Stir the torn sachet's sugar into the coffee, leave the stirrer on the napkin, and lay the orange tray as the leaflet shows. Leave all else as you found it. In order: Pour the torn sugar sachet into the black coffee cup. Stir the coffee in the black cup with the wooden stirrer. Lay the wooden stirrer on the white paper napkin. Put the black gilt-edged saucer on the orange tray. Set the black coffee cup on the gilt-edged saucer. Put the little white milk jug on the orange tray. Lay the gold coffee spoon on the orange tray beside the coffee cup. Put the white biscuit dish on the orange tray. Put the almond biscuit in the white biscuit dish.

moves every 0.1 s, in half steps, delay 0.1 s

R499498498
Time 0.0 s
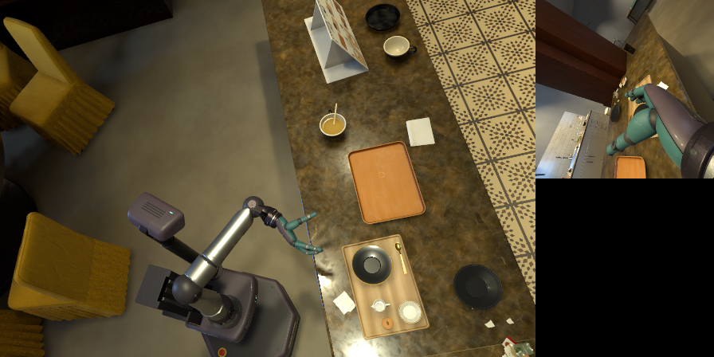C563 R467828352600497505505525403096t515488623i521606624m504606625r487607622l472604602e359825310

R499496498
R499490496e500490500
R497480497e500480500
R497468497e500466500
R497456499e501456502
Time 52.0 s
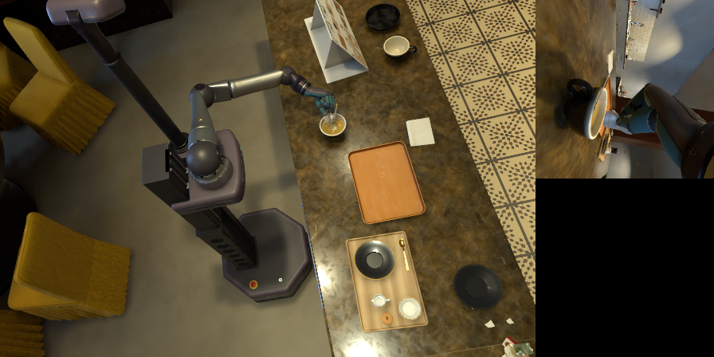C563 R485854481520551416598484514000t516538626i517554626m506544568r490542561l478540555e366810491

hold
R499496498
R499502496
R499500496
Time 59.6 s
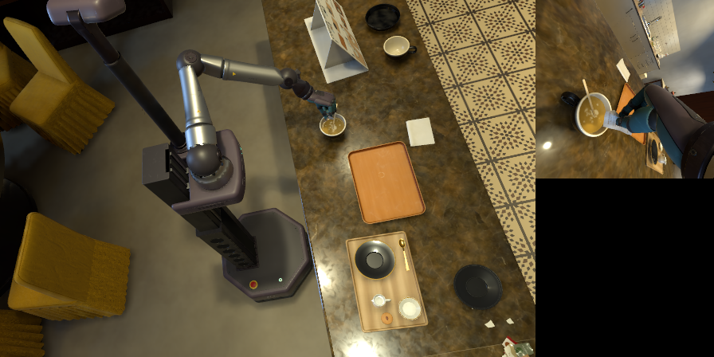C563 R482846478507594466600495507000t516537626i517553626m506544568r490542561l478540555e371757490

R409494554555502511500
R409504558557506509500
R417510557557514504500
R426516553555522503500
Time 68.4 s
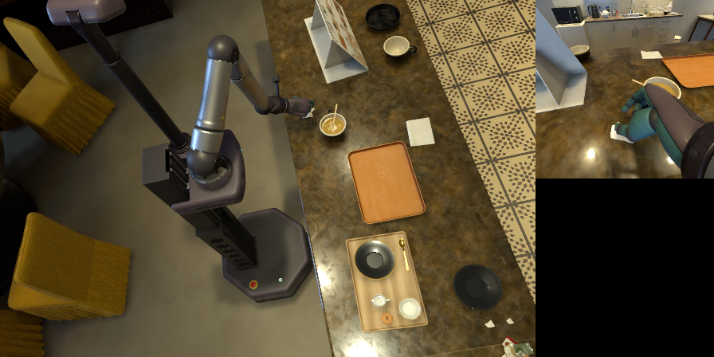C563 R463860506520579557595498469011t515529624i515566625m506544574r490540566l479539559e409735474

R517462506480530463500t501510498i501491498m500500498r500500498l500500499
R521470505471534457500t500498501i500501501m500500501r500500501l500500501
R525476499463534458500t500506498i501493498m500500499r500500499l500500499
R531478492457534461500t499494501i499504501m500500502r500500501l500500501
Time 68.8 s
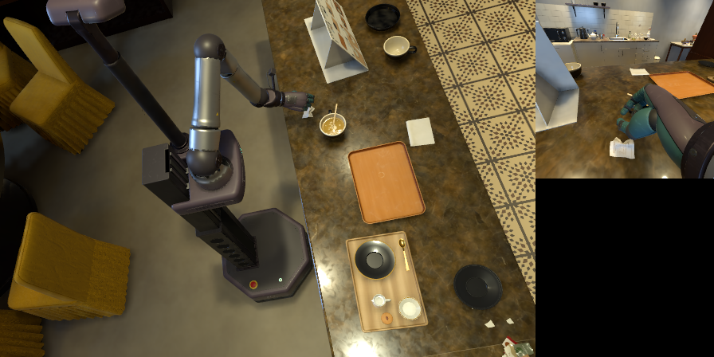C563 R467854507546578542586473456001t516535623i516560624m506544573r490540565l479539559e396740481

R534480487453534466500
R531478486452534469500
R527478488453536471500
R521476494453540473500t500499501
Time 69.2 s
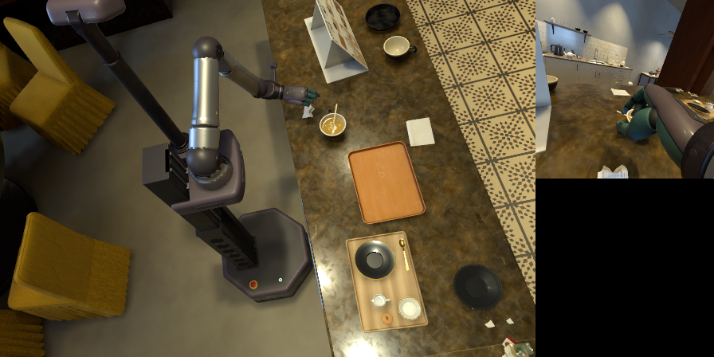C563 R473851505565575514570447452006t515531624i515562625m506544575r490540566l479539560e395747485

R520478501456542474500
R518486504459544477500
R522500502463542480500
R526520495472532487500
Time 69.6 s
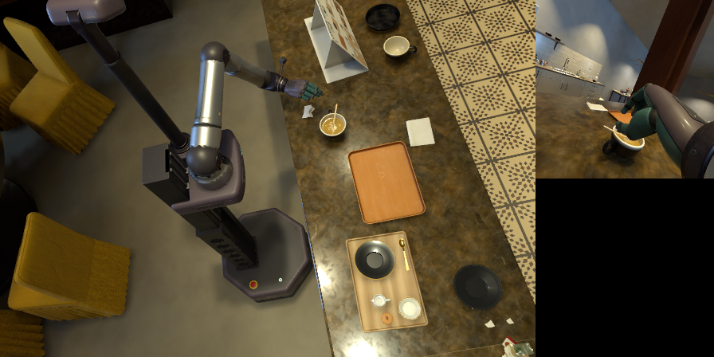C563 R478846503575560473546423455008t515530625i515562625m506544575r490540566l479539560e398764491

R526532490482520492500e522586513
R519528489
R508514493497504497500
hold
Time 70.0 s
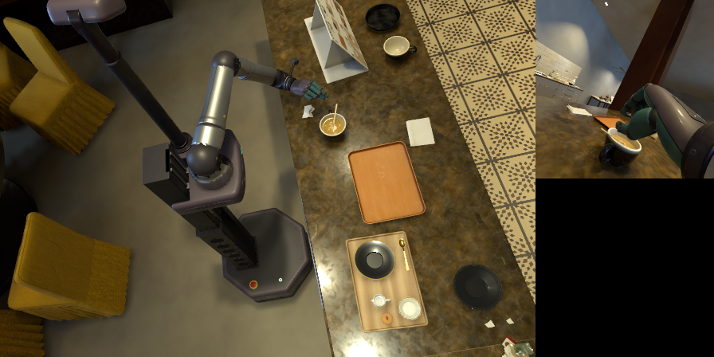C563 R482850502574553458537417459008t515530625i515562625m506544575r490540566l479539560e401774493

hold
hold
hold
hold
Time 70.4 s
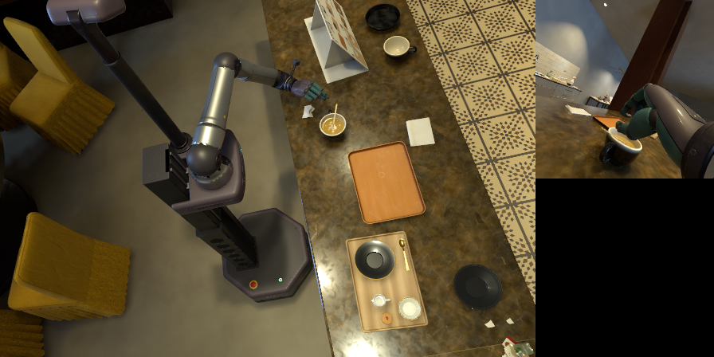C563 R482851502574553457536416459008t515530625i515562625m506544575r490540566l479539560e402775493

hold
hold
R503514497500506500500
R509530495498512501500
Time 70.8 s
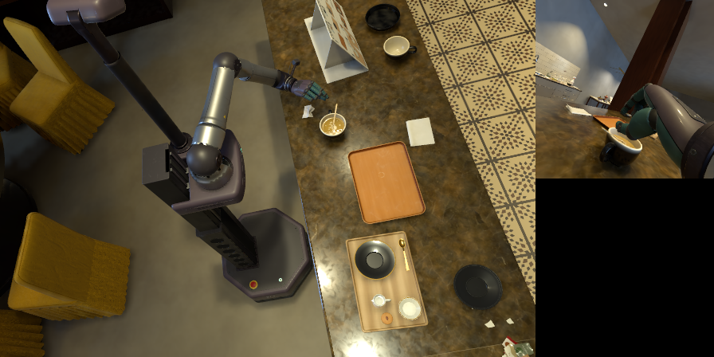C563 R482851502574553457536416459008t515530625i515562625m506544575r490540566l479539560e402776493

R514544492496518501500
R518548491496518501500
R521548488498516501500
R523544483498512501500
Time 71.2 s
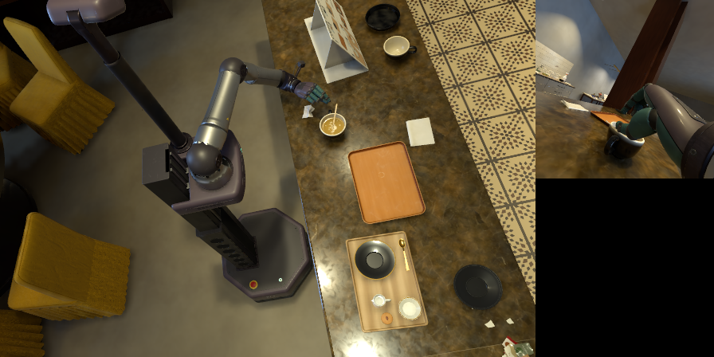C563 R484858501569552449532416457008t515530625i515562625m506544575r490540566l479539560e407787492

R523534481501508502500
R519522482
R510510488
R503502492500500500500
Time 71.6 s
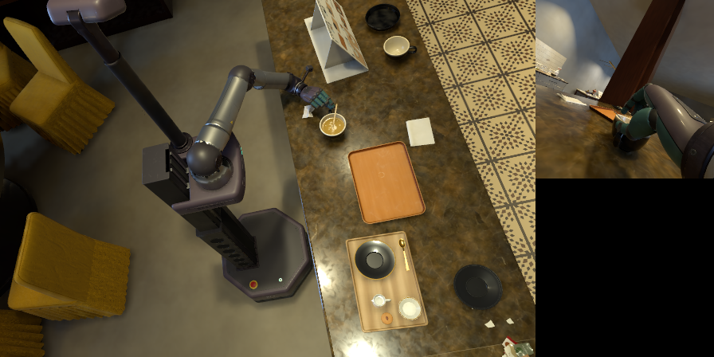C563 R488864498566553446531416456008t515530625i515562625m506544575r490540566l479539560e411793491

hold
hold
Rt500506500i500497501
hold
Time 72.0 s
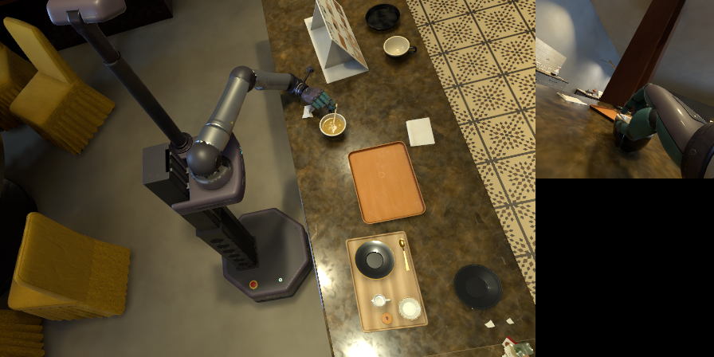C563 R489864498566552446531416456008t515530625i515562625m506544575r490540566l479539560e411793491

Rt500506500i500495500
Rt500505500i501493500
Rt500505500i501494500
Rt500505500i501493500
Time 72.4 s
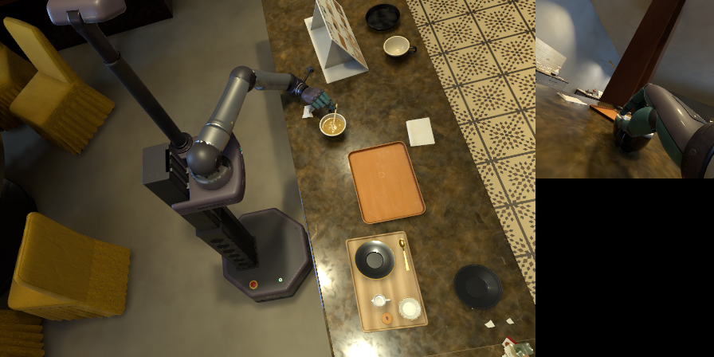C563 R489864498566552446531416456000t515537625i516557626m506544575r490540566l479539560e411793491

Rt500504499i501495499m500500499
Rt501508497i502491497m500500497r500500498l500500498
Rt501506498i501494498r500500497l501500497
Rt500504499i500499499m500500497
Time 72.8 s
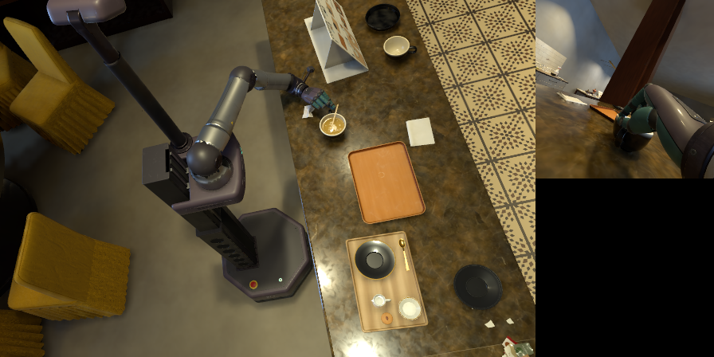C563 R489864498566552446531416456000t515540625i518550625m506544573r490540565l478539559e411793491

Ri499500500m500500499r500500499l500500499
Rt500504499i499501500m500500501r500500501l500500501
Ri500501500r500500502
Rt500500499i500504501m500500502l500500502
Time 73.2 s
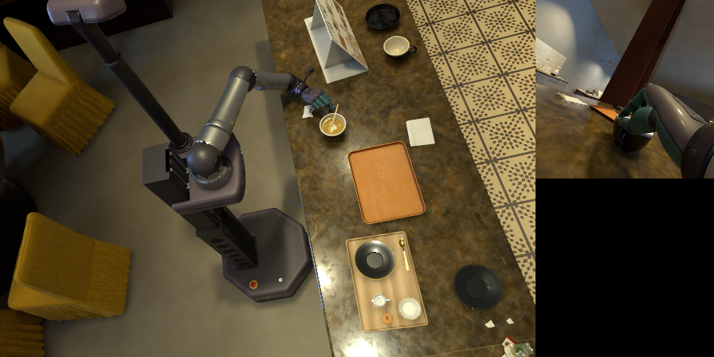C563 R489864498566552446531416456000t515539625i517551625m506544572r490540564l479539557e411793491

Rt500494500i499509501m500500502r500500502
Rt500491499i498516501
Ri498512500
hold
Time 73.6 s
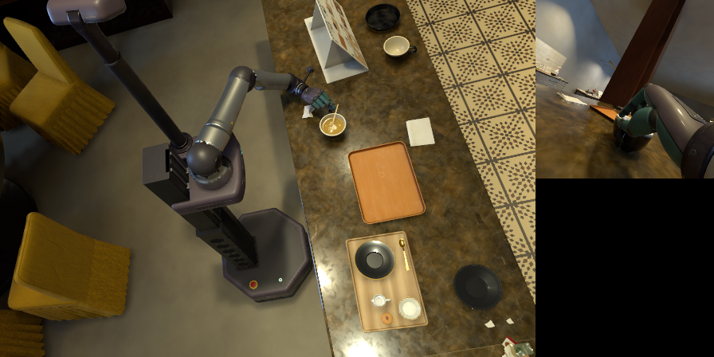C563 R489864498566552446531416456004t515533624i516560627m506544574r490540566l478539559e411793491

Ri500501499
hold
hold
hold
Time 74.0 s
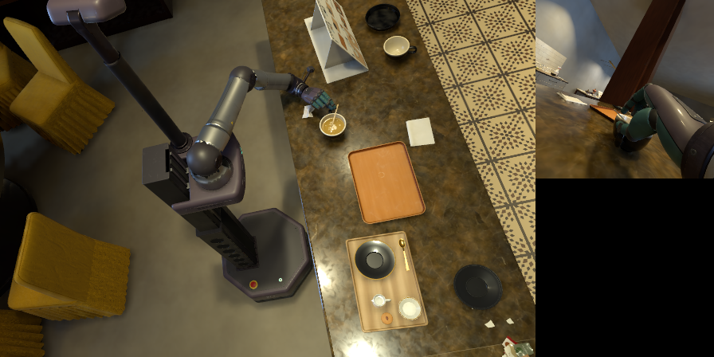C563 R489864498566552446531416456008t515530624i515563626m506544574r490540566l478539559e411793491

R487488505
R477478513
R471464519
R471456519e474470510
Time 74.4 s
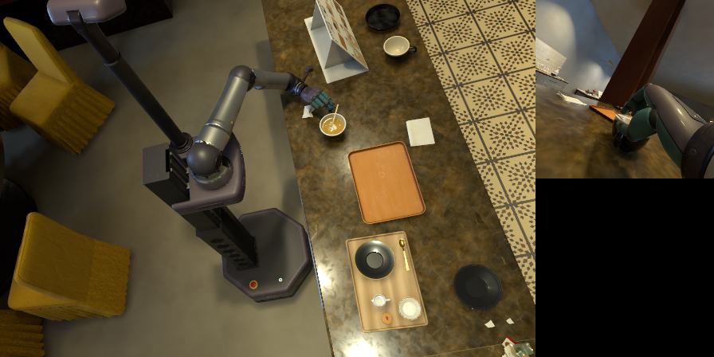C563 R487863499566552446531416456008t515530624i516563625m506544574r490540566l478539559e410792491

R475450518e476466509
R478450515
R483456511
R486466508
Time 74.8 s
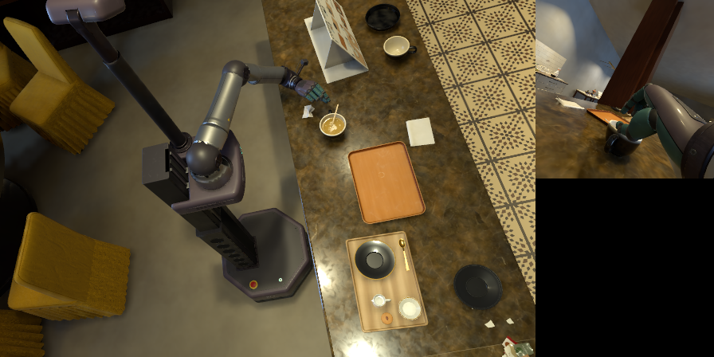C563 R483854503566552446531416456008t515530624i516563625m506544574r490540566l478539559e406784493

R491478504
hold
hold
hold
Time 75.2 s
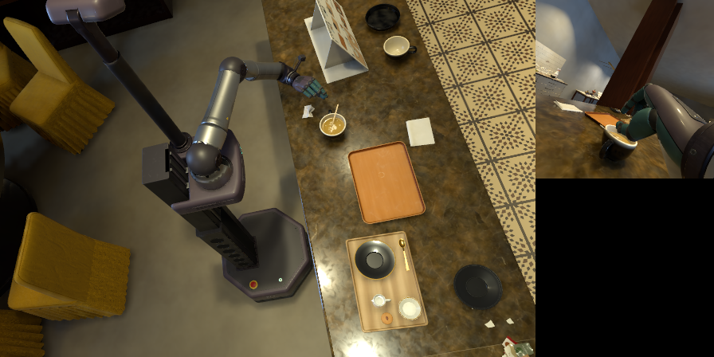C563 R481851504566553446531416456008t515530624i516563625m506544574r490540566l478539559e405782493

hold
hold
hold
hold
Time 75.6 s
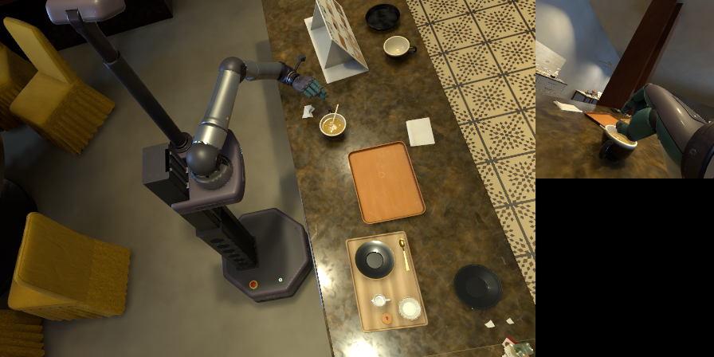C563 R481851504566552446531416456008t515530624i516563625m506544574r490540566l478539559e405782493

R502486495495490504500
R506476493486478509500
R512468491478464515500
R515468490471456519500
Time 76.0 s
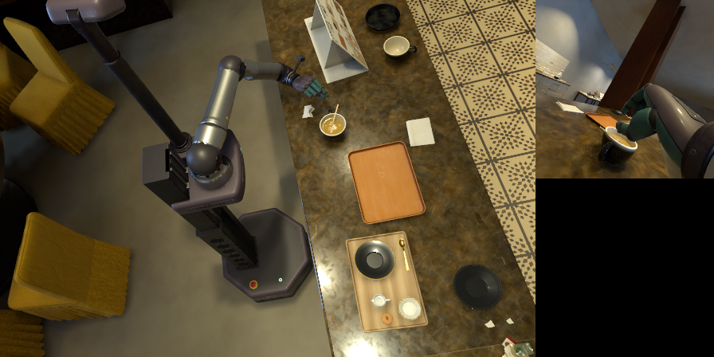C563 R482850504567552448535415460008t515530624i516563625m506544574r490540566l478539559e404778493

R519472489467450521500
R520474486465450522500
R520478484463448520500
R519480482463450520500e476444488
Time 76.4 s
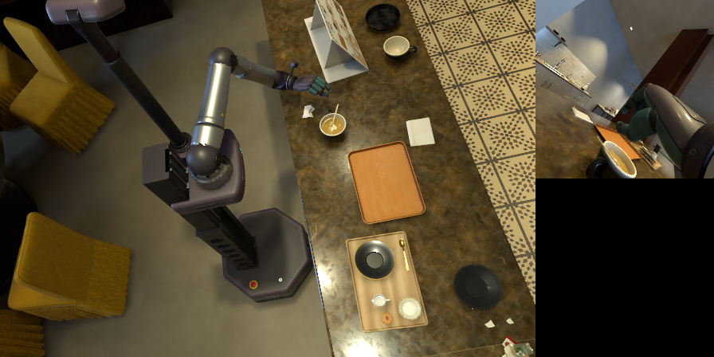C563 R486845503574552458552416488008t515530624i516563625m506544574r490540566l478539559e400766492

R518482480463450520500e475446486
R516484481461450521500
R516486479460450519500
R515488477460450519500
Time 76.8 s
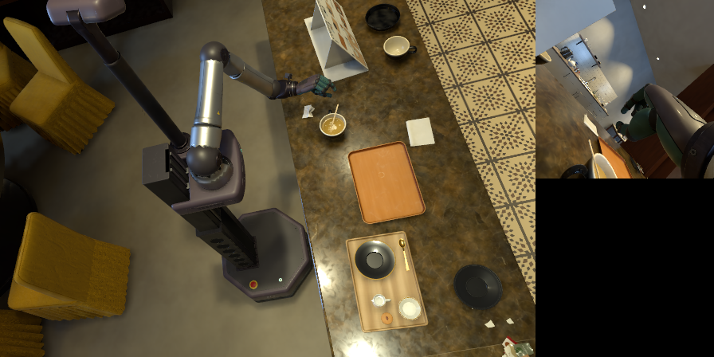C563 R490842500579553471560426529008t515530624i516563625m506544574r490540566l478539559e396754489

R515488473460452519500
R513488472458452520500
R511490468456454521500
R510492469456454521500
